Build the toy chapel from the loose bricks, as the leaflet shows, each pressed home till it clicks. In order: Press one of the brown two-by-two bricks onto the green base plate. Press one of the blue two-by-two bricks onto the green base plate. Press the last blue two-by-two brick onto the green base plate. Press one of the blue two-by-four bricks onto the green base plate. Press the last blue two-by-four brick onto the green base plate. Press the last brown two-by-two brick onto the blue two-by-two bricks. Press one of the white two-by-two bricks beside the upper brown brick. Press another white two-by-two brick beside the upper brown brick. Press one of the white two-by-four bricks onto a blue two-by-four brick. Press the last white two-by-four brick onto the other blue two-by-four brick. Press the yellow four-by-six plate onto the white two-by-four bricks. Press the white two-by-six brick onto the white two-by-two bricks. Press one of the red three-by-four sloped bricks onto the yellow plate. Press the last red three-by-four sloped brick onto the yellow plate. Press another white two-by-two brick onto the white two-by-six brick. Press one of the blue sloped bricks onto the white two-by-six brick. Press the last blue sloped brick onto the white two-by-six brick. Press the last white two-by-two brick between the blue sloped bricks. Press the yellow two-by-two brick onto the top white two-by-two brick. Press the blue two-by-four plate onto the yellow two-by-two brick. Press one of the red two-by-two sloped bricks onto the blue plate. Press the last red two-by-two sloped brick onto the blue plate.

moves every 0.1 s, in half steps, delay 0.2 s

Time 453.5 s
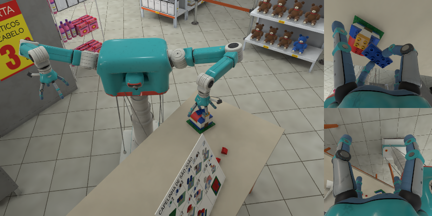C544 R355701495500600500569500572126t500427623i572500623m500572623r428500623e313670550 L548743493500600499533500406026t500520611i584500618m500481611r424500622e595684551

L513508513
L504512505500498500500
hold
hold
hold
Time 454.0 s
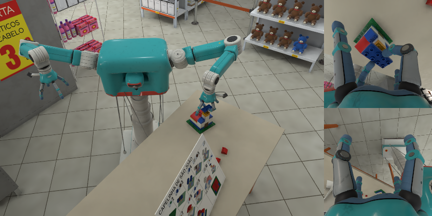C544 R355701495500600500569500572126t500427623i572500623m500572623r428500623e313670550 L556746501500600500558500418026t500520611i584500618m500481611r424500622e596681561

L498508499
L498516499502500501500
L500518500
L500516500
L501512503
